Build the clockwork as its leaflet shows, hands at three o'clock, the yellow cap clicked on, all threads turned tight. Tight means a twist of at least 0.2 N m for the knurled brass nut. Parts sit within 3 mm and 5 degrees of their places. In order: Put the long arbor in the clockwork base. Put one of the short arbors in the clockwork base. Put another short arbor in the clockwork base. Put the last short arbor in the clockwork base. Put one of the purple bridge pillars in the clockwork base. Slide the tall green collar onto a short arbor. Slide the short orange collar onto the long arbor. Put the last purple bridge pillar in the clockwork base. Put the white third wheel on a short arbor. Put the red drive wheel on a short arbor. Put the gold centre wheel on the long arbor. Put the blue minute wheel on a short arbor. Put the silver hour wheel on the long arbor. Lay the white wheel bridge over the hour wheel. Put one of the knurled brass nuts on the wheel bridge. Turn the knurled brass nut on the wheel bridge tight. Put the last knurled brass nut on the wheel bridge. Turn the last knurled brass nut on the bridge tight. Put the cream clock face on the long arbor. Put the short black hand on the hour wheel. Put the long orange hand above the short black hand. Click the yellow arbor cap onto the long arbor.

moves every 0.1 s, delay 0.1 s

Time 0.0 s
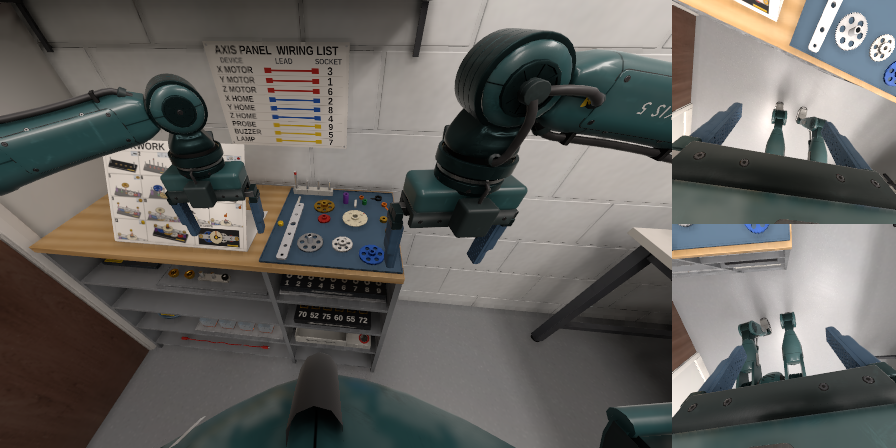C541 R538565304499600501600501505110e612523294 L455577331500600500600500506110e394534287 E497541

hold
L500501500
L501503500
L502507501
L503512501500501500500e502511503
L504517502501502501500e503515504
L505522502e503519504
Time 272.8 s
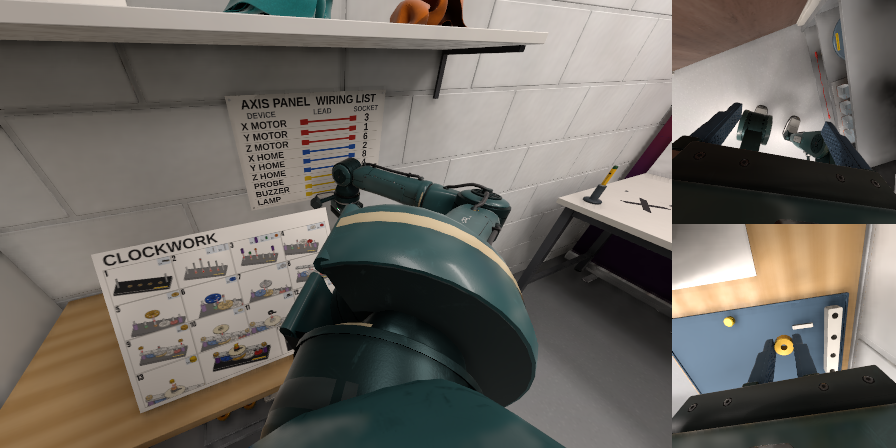C534 R509612390499600500455499589024e569559340 L433666222492599509517493598110e465615147 E428534

R460494497500495500500
R471496497500497501500
R480497498500498501500
R490499499
hold
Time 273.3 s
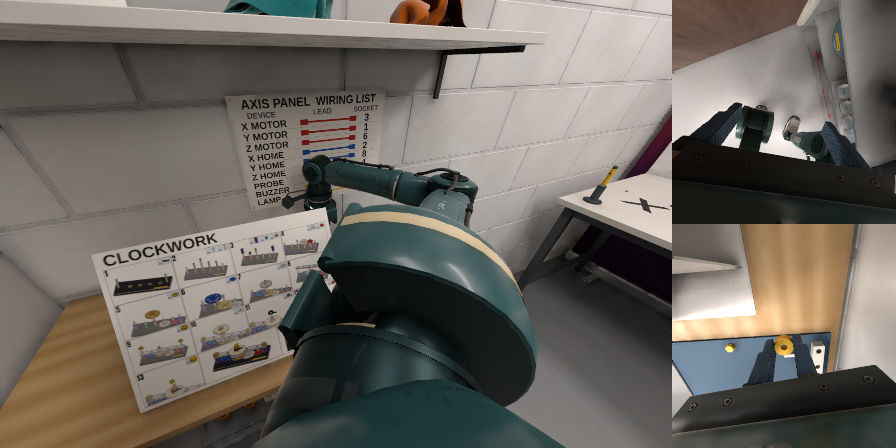C534 R494610389499600500449500586024e558555349 L433666222492599509517493598110e465615147 E428534

hold
hold
B503502500
B514509500
B528518500
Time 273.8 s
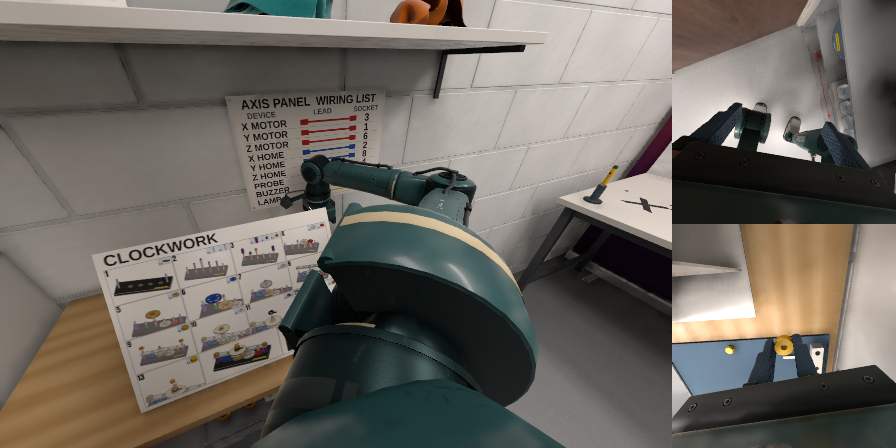C534 R492610389499600500449499586024e558555350 L433666222492599509517493598110e465615147 E428534

B538524500
B541526500
B536523500
B525516500
B511507500
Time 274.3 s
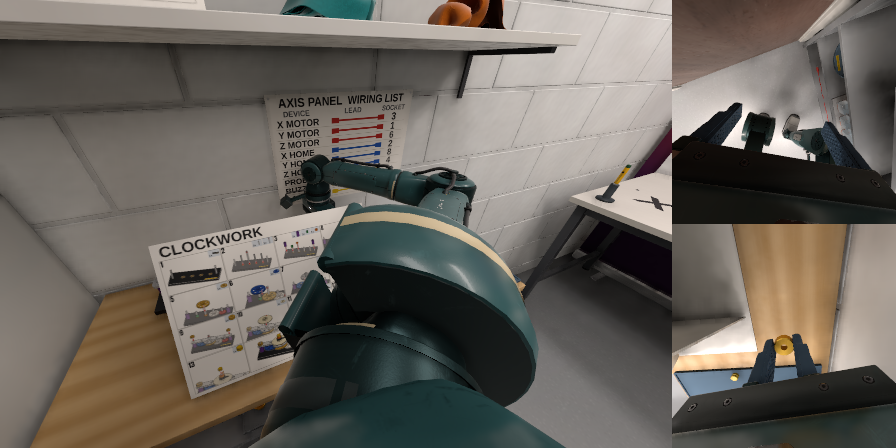C534 R493610389499600500449499586024e560555350 L433666222492599509517493598110e467615148 E428534

hold
hold
hold
hold
hold
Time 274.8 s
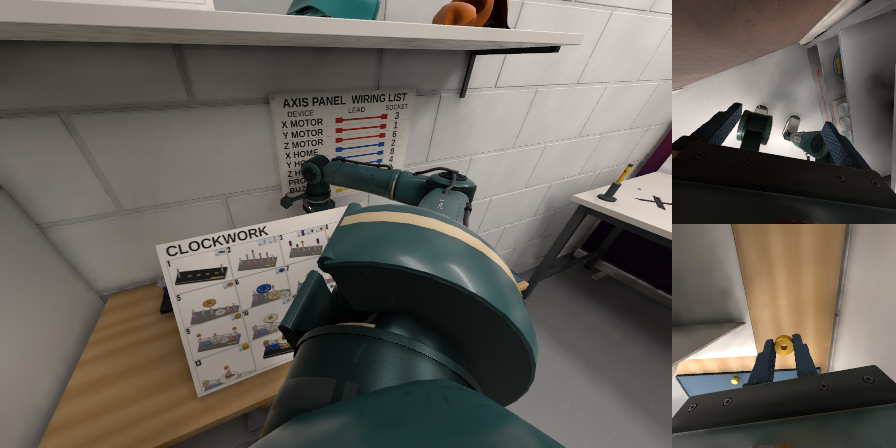C534 R493610389499600500449499586024e558555350 L433666222492599509517493598110e465615147 E428534

R499498500
R495488498500498500500
R489477496500497500500
R482469494500496500500
R475467492500495500500
R465478488500494500500
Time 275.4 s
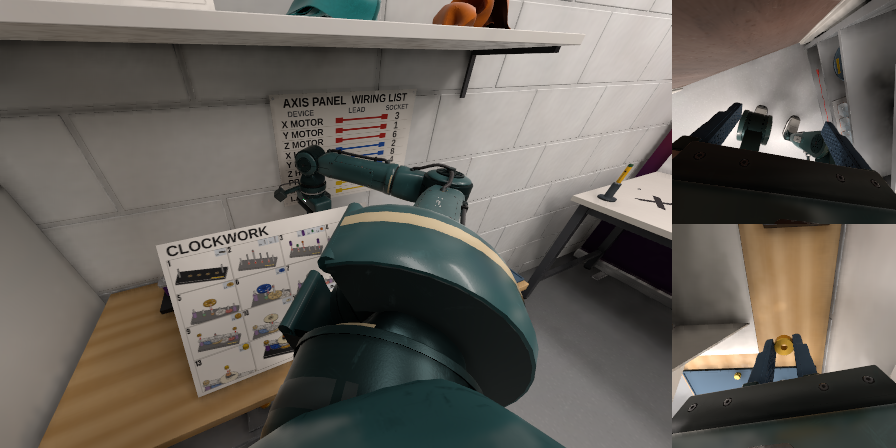C534 R489602387499600500446499584024e555553351 L433666222492599509517493598110e465615147 E428534

R456493485500494500500
R451502484500493500500
R448503483500493500500
R446503482500493500500
R446504482500493500500
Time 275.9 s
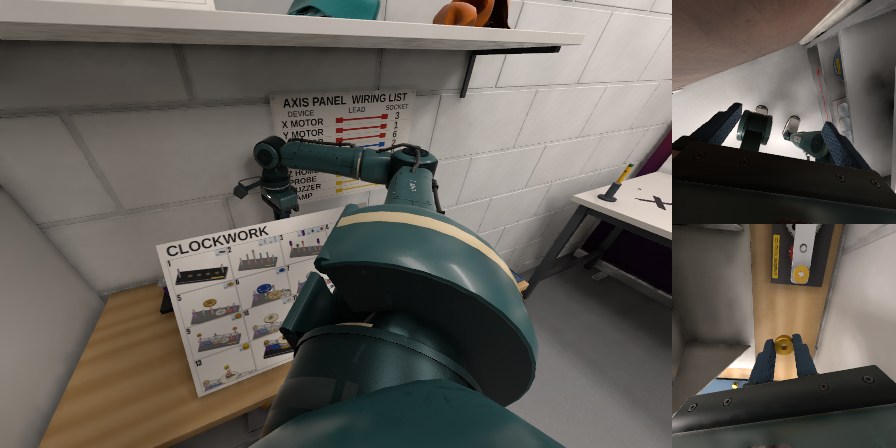C534 R466597380499600500436499577024e539545359 L433666222492599509517493598110e465615147 E428534

R447504482499494501500e453482505
R447503482500494501500
R446501483500493501500
R446503482500493500500
R447504483500493500500
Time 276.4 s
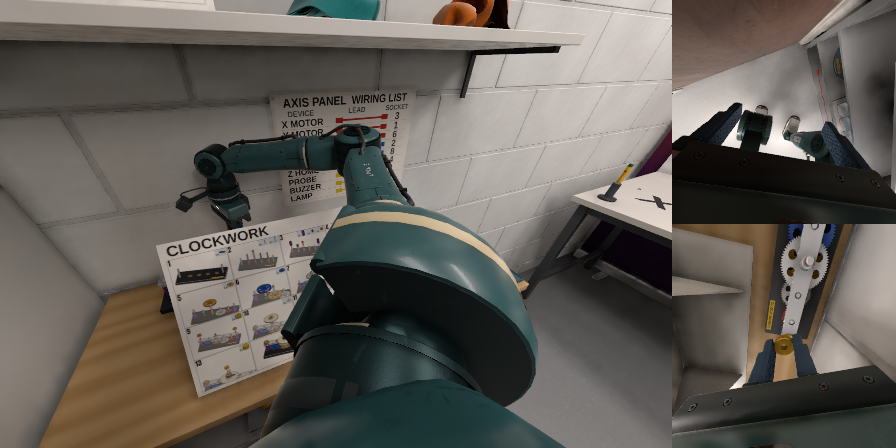C534 R441598371499600500429500570024e513537361 L433666222492599509517493598110e465615147 E428534

R446503482500493501500
R447503482500493501500e448495483
R447504483500493501500
R447506483501493501500
R450512483501494500500
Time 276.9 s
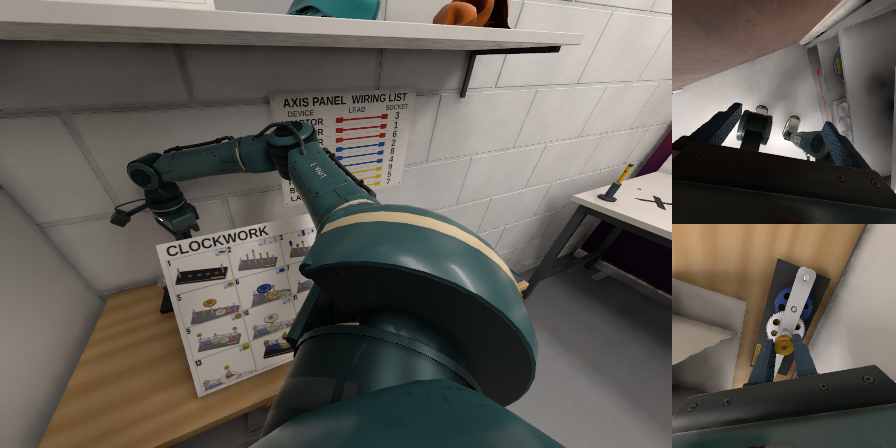C534 R410600361499600499419500559024e484535354 L433666222492599509517493598110e465615147 E428534

R461519487500494500500
R473524491500495501500
R487522497
R495516500
R500509501
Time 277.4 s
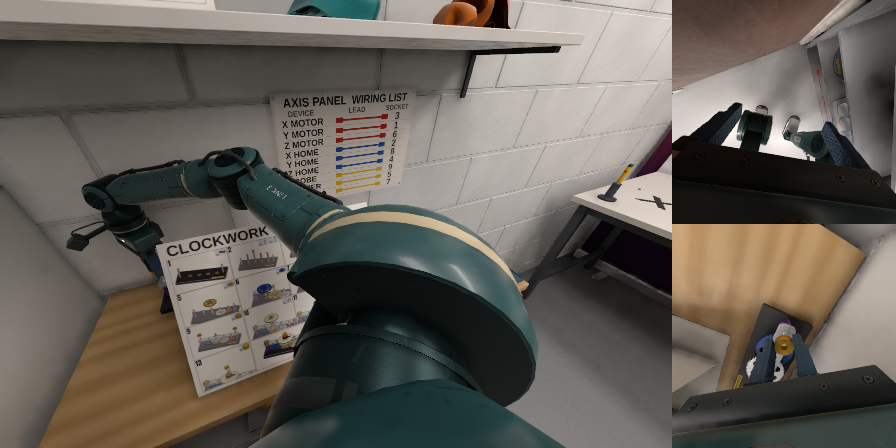C534 R393609355499600499414500552024e466542342 L433666222492599509517493598110e465615147 E428534

hold
hold
hold
R500502501
R500504501
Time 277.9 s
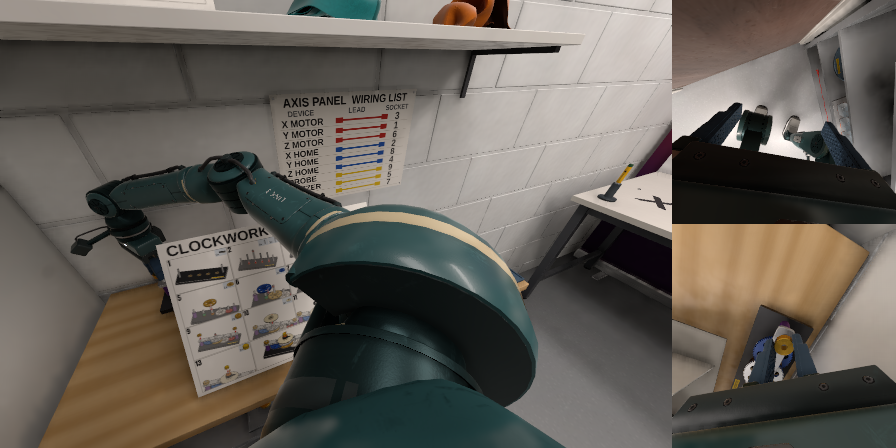C534 R392612355499600499415499552024e466544342 L433666222492599509517493598110e465615147 E428534

R500506500
R500507500
R500506500
R500504501
R500504500
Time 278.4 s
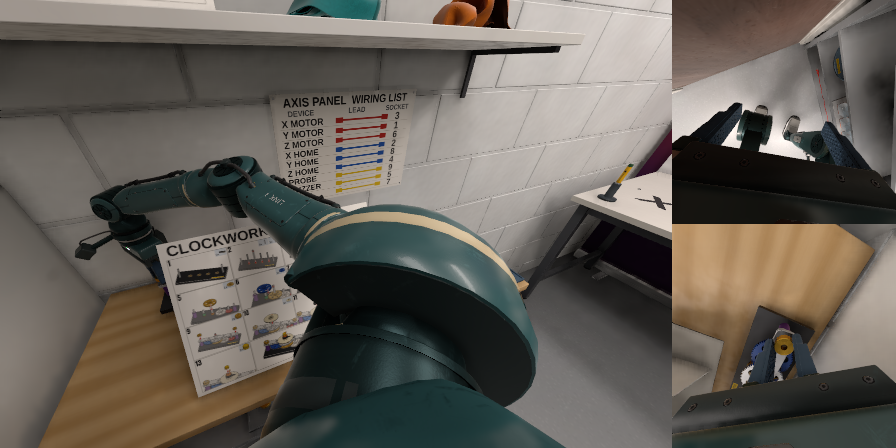C534 R392615355499600499415499552024e465545342 L433666222492599509517493598110e465615147 E428534

R500505500
R500504500
hold
hold
R500502500501522500500e499497499 Le500500500
R500502500501543500500
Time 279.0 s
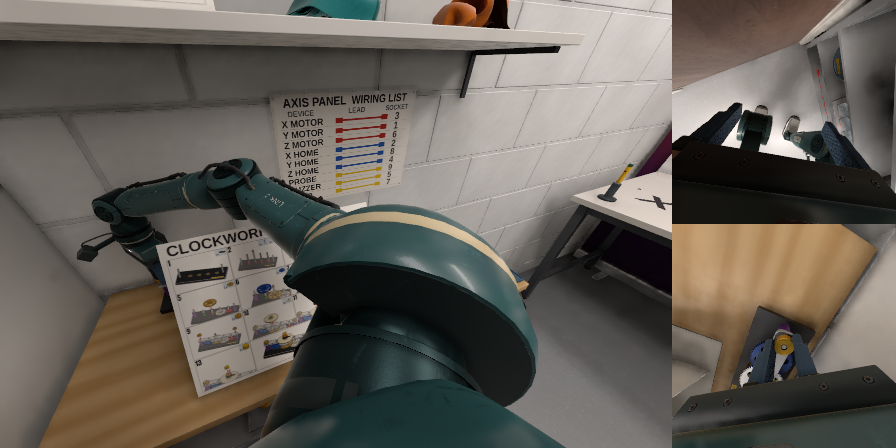C534 R392616355499600499415499552024e465546341 L433666222492599509517493598110e465615147 E428534

R500502500501554500500
R500502500501555500500e499497499
R500502500501555500500
R500502500501555500500
R501502500501555500500e499498500
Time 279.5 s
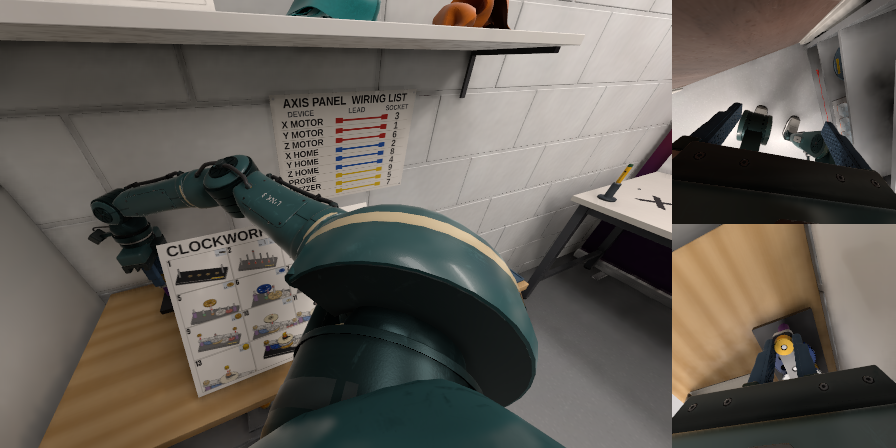C534 R392617355499600500485500599024e464545341 L433666222492599509517493598110e465615147 E428534

R501502500501555500500
R501502500501554500500
R501502500501555500500e498497498 Le500501500
R501502500501556500500
R501502499501556500500
